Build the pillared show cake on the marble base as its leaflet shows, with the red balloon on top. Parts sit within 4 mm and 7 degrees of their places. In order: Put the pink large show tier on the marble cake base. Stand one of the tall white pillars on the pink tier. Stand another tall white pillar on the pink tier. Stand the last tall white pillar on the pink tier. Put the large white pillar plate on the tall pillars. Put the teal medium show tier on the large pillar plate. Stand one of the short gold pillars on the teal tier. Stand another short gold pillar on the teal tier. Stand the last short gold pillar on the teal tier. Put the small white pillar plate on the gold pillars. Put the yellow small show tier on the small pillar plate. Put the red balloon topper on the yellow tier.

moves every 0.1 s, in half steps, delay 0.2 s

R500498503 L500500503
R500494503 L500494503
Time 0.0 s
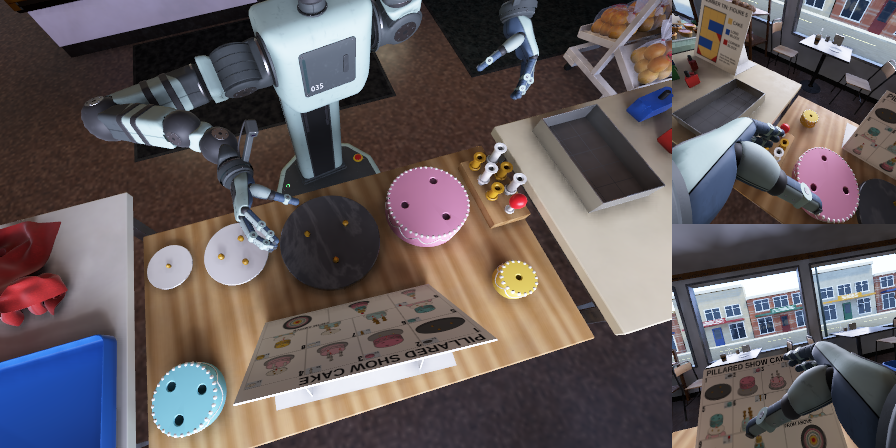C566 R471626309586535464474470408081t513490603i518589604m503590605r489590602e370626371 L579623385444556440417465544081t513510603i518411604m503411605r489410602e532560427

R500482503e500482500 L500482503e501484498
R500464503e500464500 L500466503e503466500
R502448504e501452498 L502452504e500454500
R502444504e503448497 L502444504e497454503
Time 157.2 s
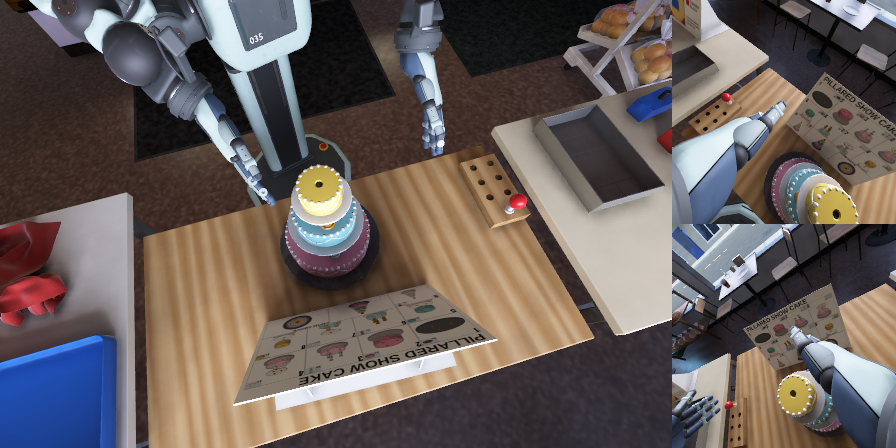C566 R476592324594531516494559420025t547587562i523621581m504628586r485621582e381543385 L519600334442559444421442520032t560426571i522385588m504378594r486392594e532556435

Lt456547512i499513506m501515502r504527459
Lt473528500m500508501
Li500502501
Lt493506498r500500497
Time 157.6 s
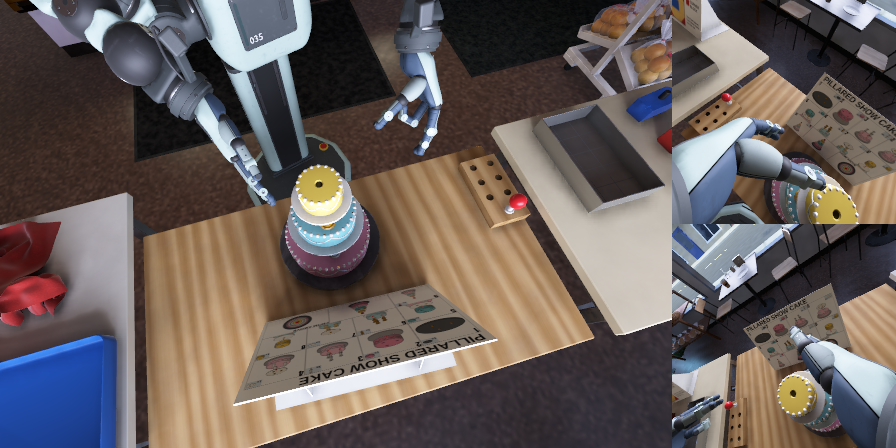C566 R477592324594531516494559420025t547587562i523621581m504628586r485621582e381543385 L519600334442559444421442520081t522502606i520410604m505408605r492466560e532556435

L502500504t495499500i500505501m500502500
L519516508498498493500t496494501i500509501m500505500
L544536513496494486500t499491501i500511501m500508500
L567554520494492479500i500506500m500510500
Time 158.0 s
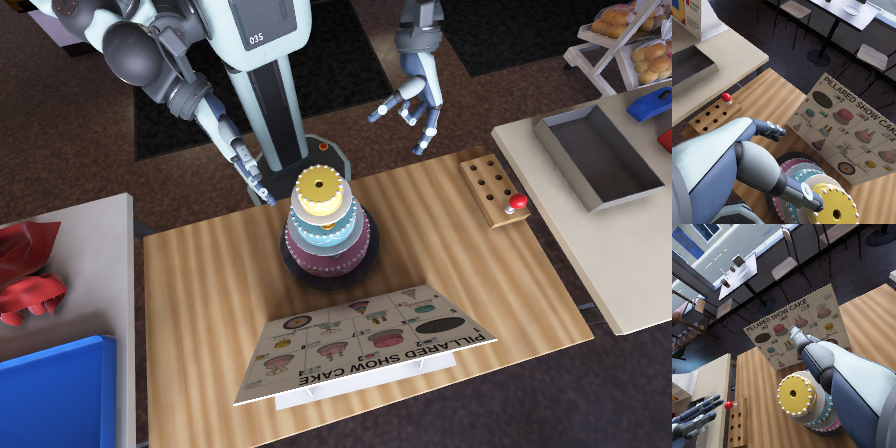C566 R476592324594531516494559420025t547587562i523621581m504628586r485621582e381543385 L520601334443560443420443520081t513507604i520416605m505412605r492466555e532556435

L580564523495490475500t500495500i500505500m500510500e537524512
L586570522495490472500t500496500i500503500m500505500
L586572522495490472500t499496500m500503500
L586572522493490474500i500502500
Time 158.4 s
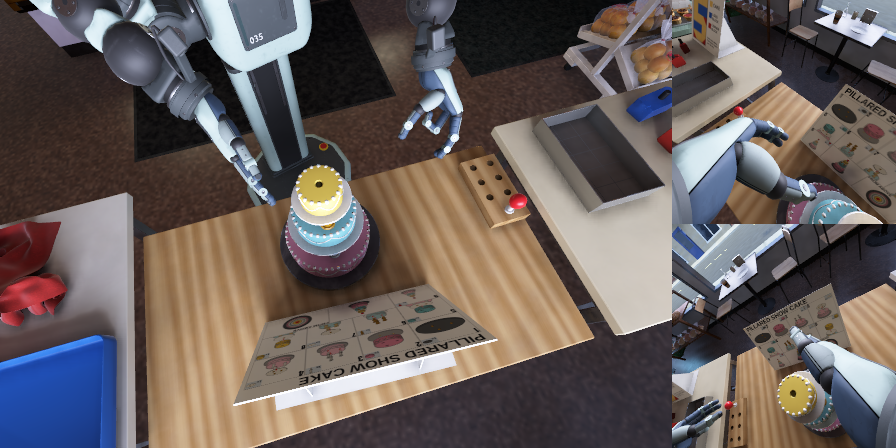C566 R477592324594531516494559420025t547587562i523621581m504628586r485621582e381543384 L534612337456565438412456517064t513500605i520424605m505423605r492466555e538558438

L583572523492490472500t499500500i500501500
L583570523492490472500t500499500
L586572522493488471500t501494500i500503500m500503500r500500499
L586574522495488472500t501500500i501500500m501500500r500500501
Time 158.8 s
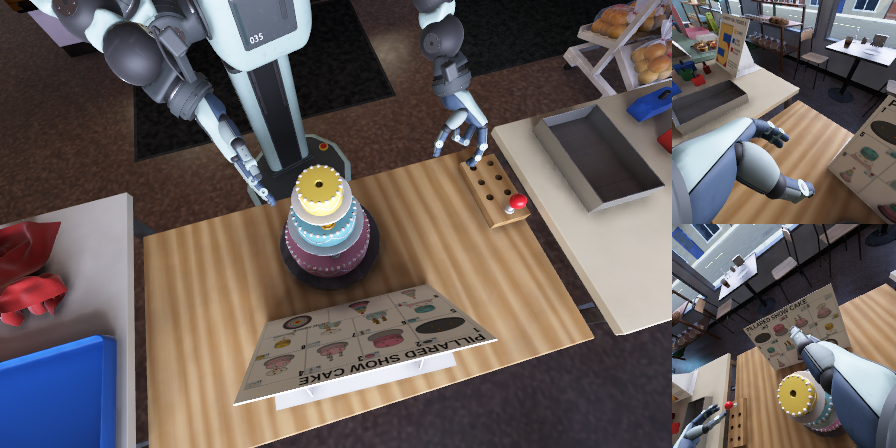C566 R477592324594531516494559420025t547587562i523621581m504628586r485621582e381543385 L555629341476569432403478512060t512497605i520426605m505425605r492466555e546566440

L586572522495490472500t500501500i500499500r500500501
L586572522492490472500t500502500m500499500
L584572521492490472500
L584572521492490472500
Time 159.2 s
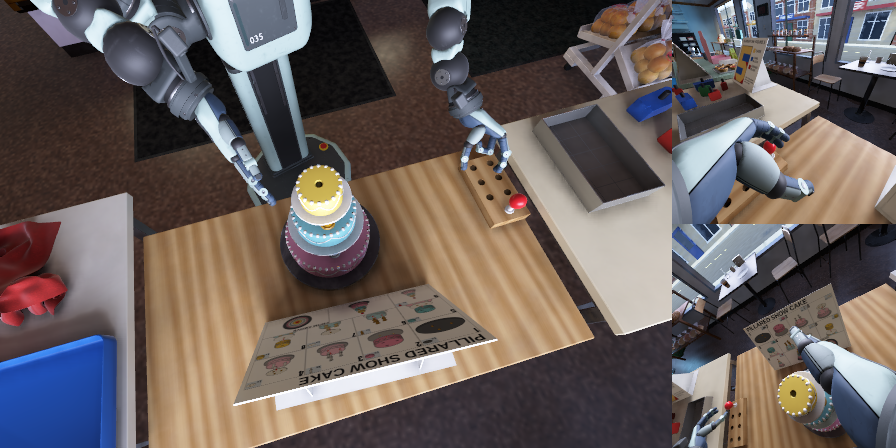C566 R477592324594531516494559420025t547587562i523621581m504628586r485621582e381543384 L574645345495569427400498505058t513496605i520426605m506425605r492466556e551575439

L584572521493490471500
L581570521493490474500
L575564519495490475500
L555548515495492481500
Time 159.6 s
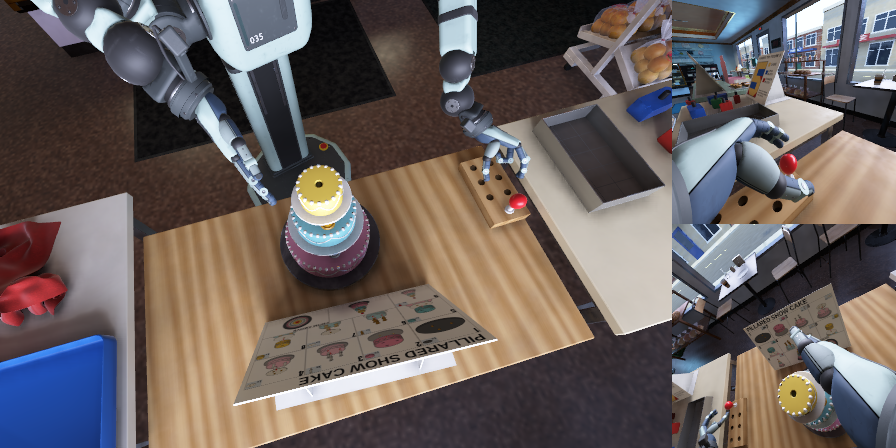C566 R477592324594531516494559420025t547587562i523621581m504628586r485621582e381543385 L592660348514564424402518497059t513496605i520425605m505425605r492466556e553587435

L532528509496496489500
L513512506497498495500
hold
hold
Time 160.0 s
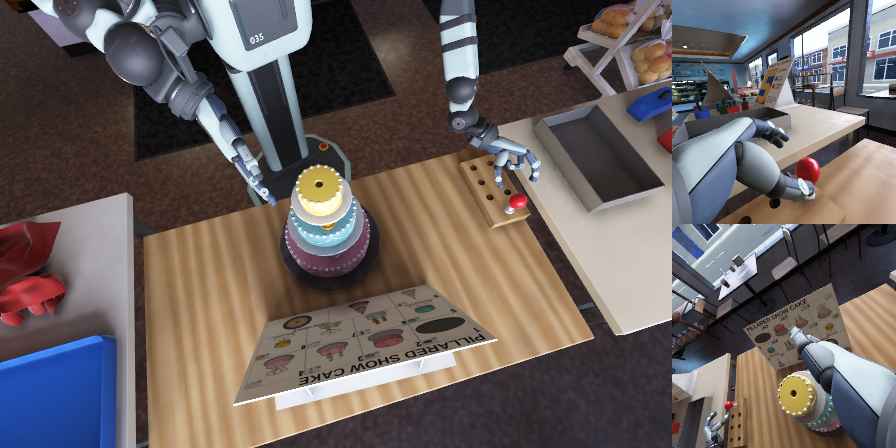C566 R477592324594531516494559420025t547587562i523621581m504628586r485621582e381543385 L601668350522560423404527493059t513496605i520425605m505425605r492466556e553595432

hold
L507516488
L516534474500498500500
L517544464
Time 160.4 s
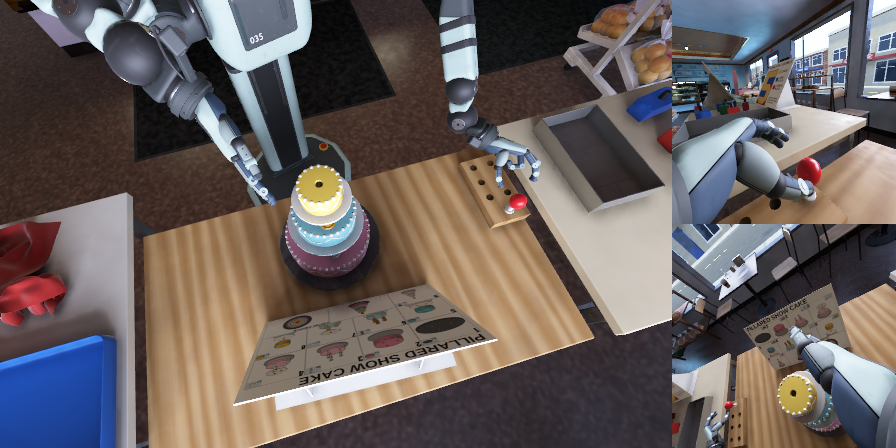C566 R477592324594531516494559420025t547587562i523621581m504628586r485621582e381543385 L602669349523560423404527493059t513496605i520425605m505425605r492466556e553597431

L514540465t500499500i500502500m500502500
L508528475t500496500i500505500m500505500
L503516487t500492500i500508500m500508500
L500506494t500490500i500510500m500510500
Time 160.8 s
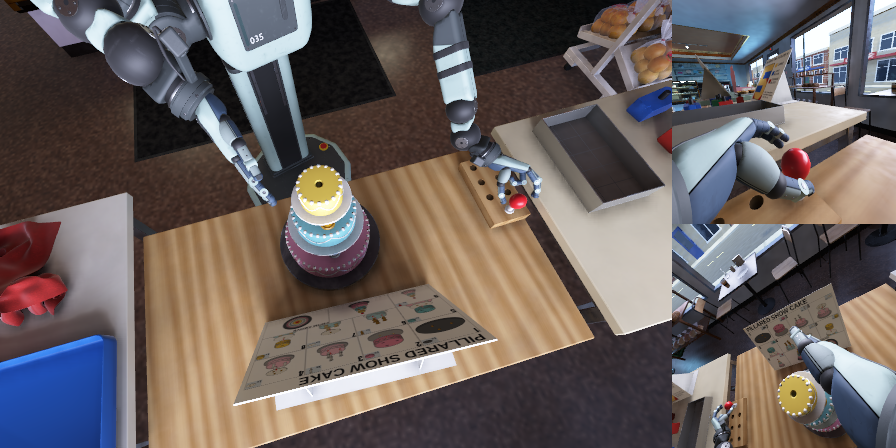C566 R477592324594531516494559420025t547587562i523621581m504628586r485621582e381543385 L605677342523560423404527492055t513495605i520428605m505427605r492466556e549609425

Lt500489500i500511500m500511500
Lt500490500i500511500m500511500
Lt500490500i500505500m500505500
Lt500501500i500505500m500505500
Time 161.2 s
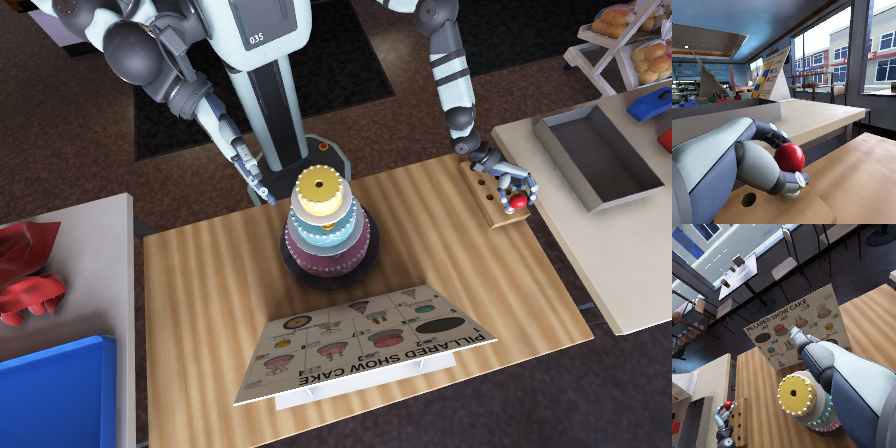C566 R477592324594531516494559420025t547587562i523621581m504628586r485621582e381543385 L605678341523560423404527492033t513484605i520439605m505439606r492466556e548611424

Lt500498499i500502499m500502499r500500499
Lt500493498i500504499m500504498r500500498
Lt501487497i499503499m500504498r500500497
Li499504499
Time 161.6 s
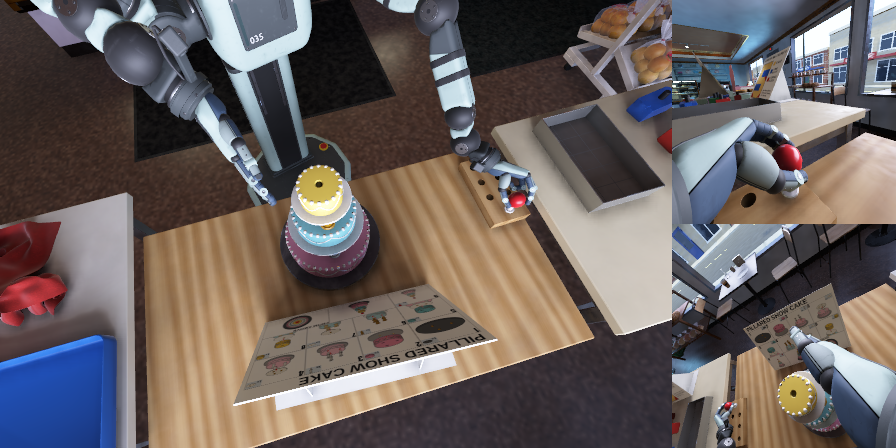C566 R477592324594531516494559420025t547587562i523621581m504628586r485621582e381543385 L605678341523560423404527492027t513482605i520443605m505442605r492466555e548611424

Lt500489498i499505499m500506498r500500498
L499496504t500490498m500507498r500500498
Lr500500498
L500496503r500500498
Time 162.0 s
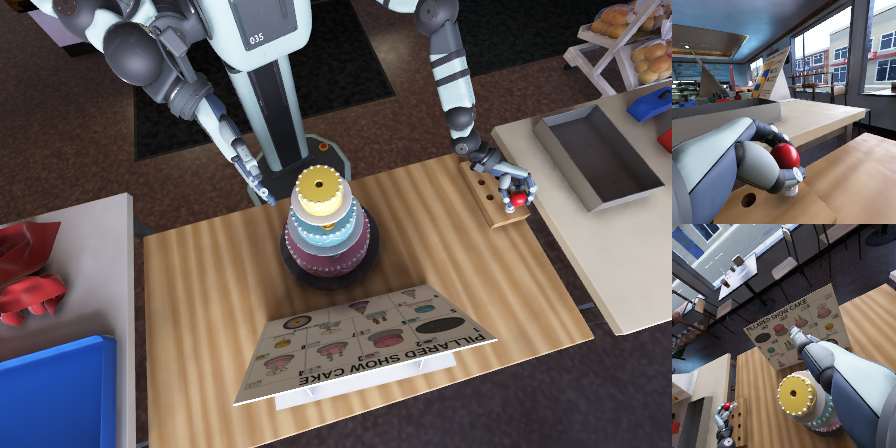C566 R477592324594531516494559420025t547587562i523621581m504628586r485621582e381543385 L605678341523560423404527492024t513480604i519444605m505443605r492466552e548611424

L500496503
Lr500500498
hold
L499482502
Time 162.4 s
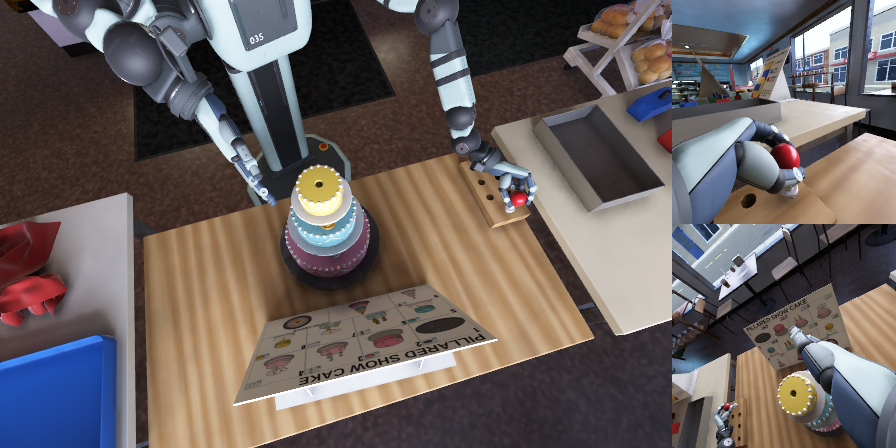C566 R477592324594531516494559420025t547587562i523621581m504628586r485621582e381543385 L605678341523560423404527492023t513480604i519445605m505443605r492466550e548610424

L499454502r500499498
L487430497501502498500
L465422486500506500500
L441422474500512500500t500493498i500504499m500505499r500499499
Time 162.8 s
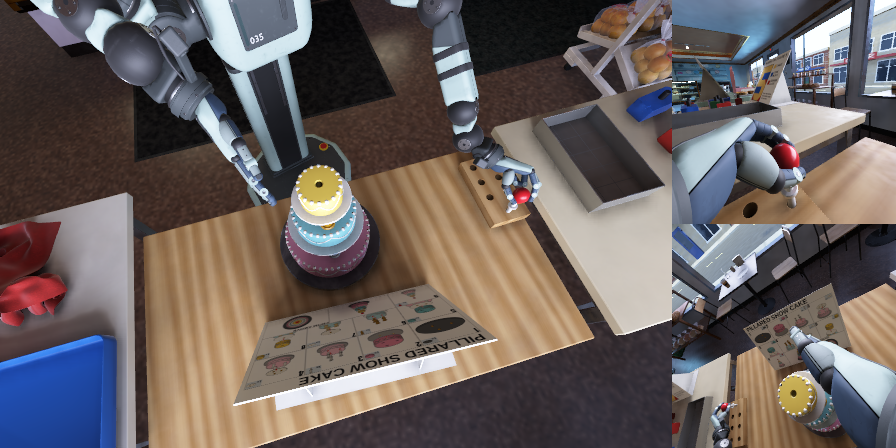C566 R477592324594531516494559420025t547587562i523621581m504628586r485621582e381543385 L604670341523560423404527492017t513476603i519447604m505446604r492465548e549604426

L426424467500518500500t499497499i500501500m500503499
L420426462500522500500
L420428462500524500500t499497500
L419428463500524500500i500501500m500503499
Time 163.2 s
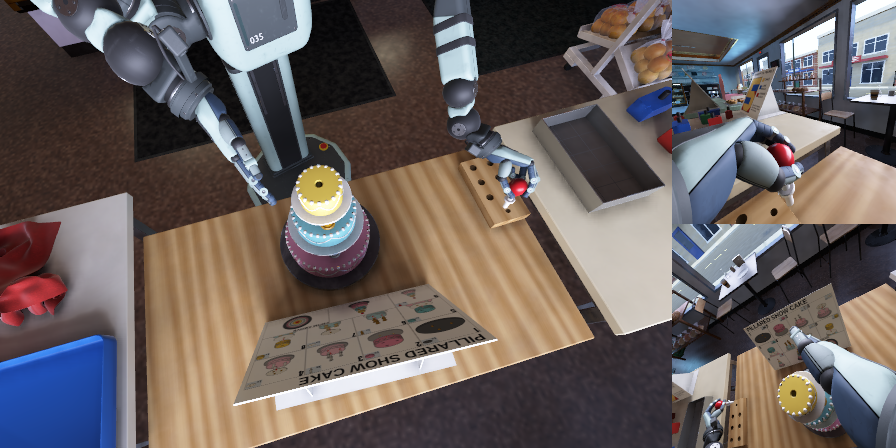C566 R477592324594531516494559420025t547587562i523621581m504628586r485621582e381543385 L592656335516560422404528502015t514475603i519449604m506447604r492464547e549593426

L416426461500524500500t499496499
L417428462500524500500t499495499i500502500m500504499
L418426460499524502500r500500501
L420426462499524502500
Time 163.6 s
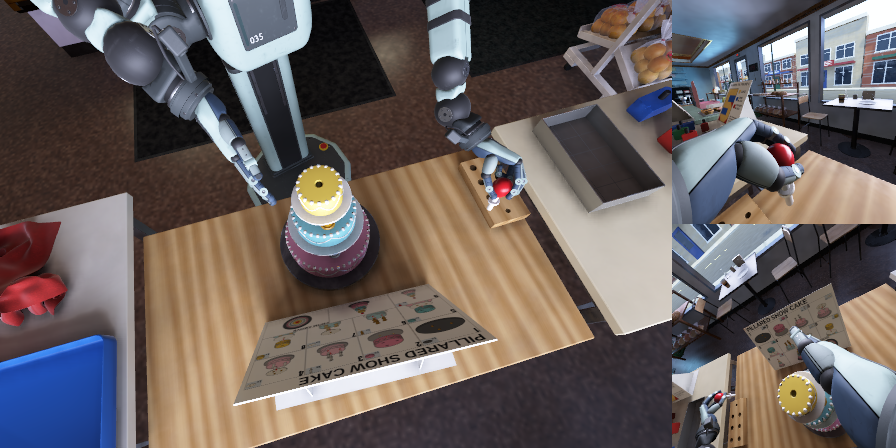C566 R477592324594531516494559420025t547587562i523621581m504628586r485621582e381543385 L573640326501560420406528520015t514475604i519449604m506447605r492464547e544579427

L420424462500524500500t498496499
L417426462500524500500t498498500i501500500m499503500r500500501
L417426462500524500500t499499500m499502499r500501502
L417426462500522500500
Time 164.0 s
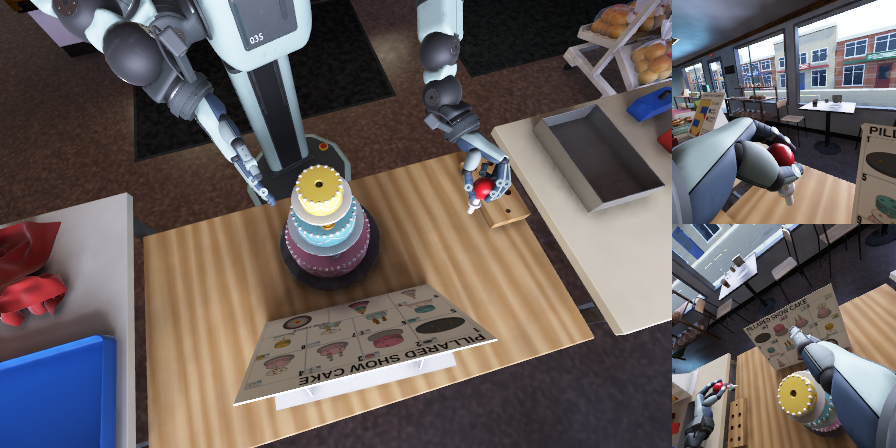C566 R477592324594531516494559420025t547587562i523621581m504628586r485621582e381543385 L555625318487560421411528536015t513475604i520449605m506447605r492464548e538570427

L420426462500522500500m500502499r500501502
L419426463499524502500t500499500i499499500r500500502
L416428466499524502500t499500500r500500503
L411436475500524500500m500502499
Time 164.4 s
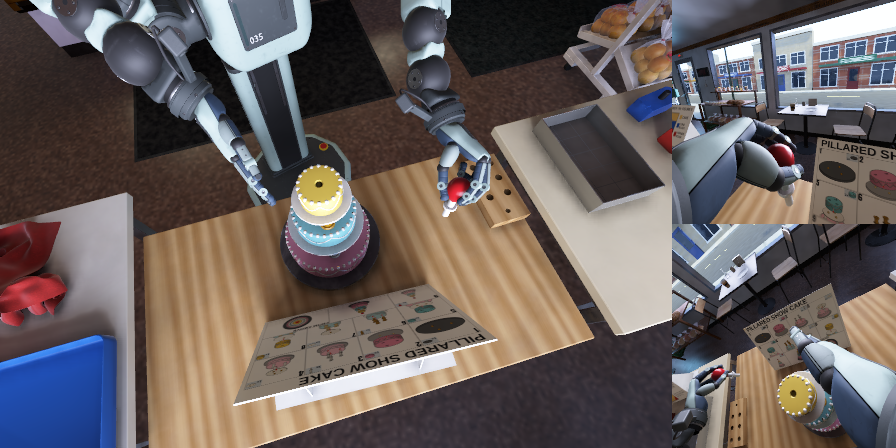C566 R476592324594531516494559420025t547587562i523621581m504628586r485621582e381543385 L537610310474560424418528550016t513476604i520449605m505446606r492465549e532565425

L402442489500524500500t500501500r500501503
L397456508500522500500
L394472526500522500500
L397490544500524500500t500498500m500503499
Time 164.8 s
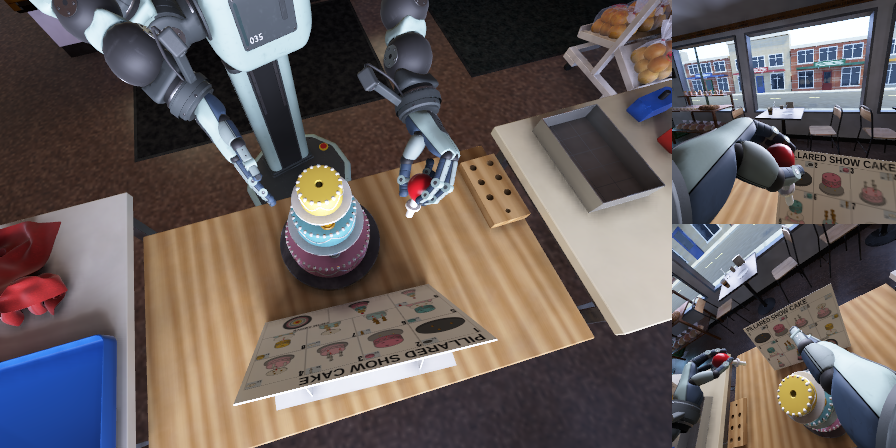C566 R476592324594531516494559420025t547587562i523621581m504628586r485621582e381543385 L520599306463560429426527562018t513477604i519448605m505446606r492466551e526561425

L403504557499524502500t500496499i500501500e507482526
L410510560499522502500r500499500e509486523
L416512560500522500500r500499499
L433510548500518500500t499498500m499504498
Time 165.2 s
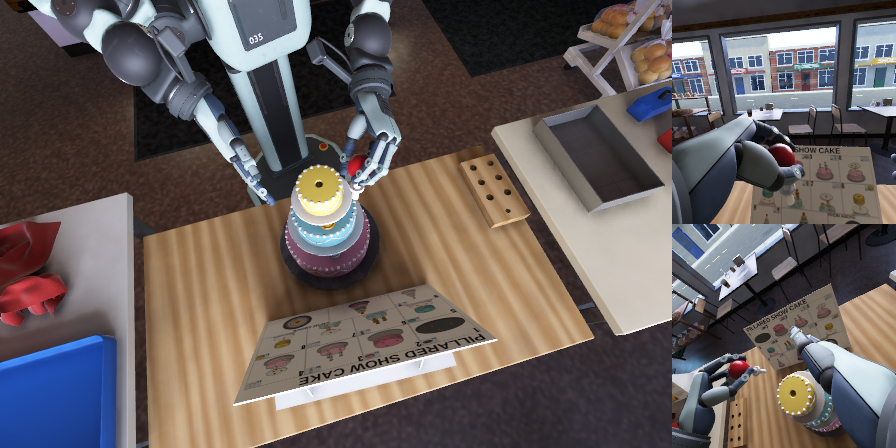C566 R476592324594531516494559420025t547587562i523621581m504628586r485621582e381543385 L496599317451560437438527574017t513476604i520448605m506446606r492466552e525554430

L461506530500510500500t499499500
L483502514
L495500506500502500500m500502499
L500500503t500499500r500501501
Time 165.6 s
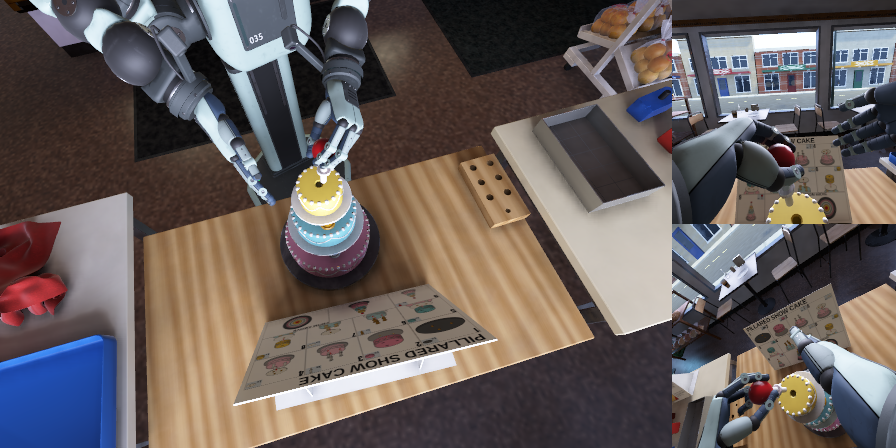C566 R476592324594531516494559420025t547587562i523621581m504628586r485621582e381543384 L486600324446560441445528579017t513477604i520448605m505446605r492465551e525552433

Li500499500r500501502
hold
Lt499500500
L497500503503500500500t500499500i500501500
